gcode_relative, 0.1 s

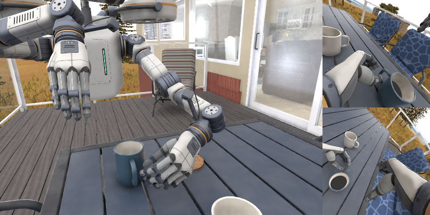R 531 -22 951, 0 0 -100, 100 0 0, 96, tips 15 -12 123, 21 106 124, 4 106 125, -13 107 122, -28 104 102. L 577 100 788, -28 -82 -50, -95 32 0, 24, tips 15 -27 124, 21 -66 125, 4 -66 125, -12 -67 122, -27 -69 109. Camera 997 12 1078, -91 28 -31, 30 95 -3

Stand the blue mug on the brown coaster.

T2 G91 G1 X-1.8 Y-8.7 Z-3.7 A0.0 B0.0 C0.0 S24.0
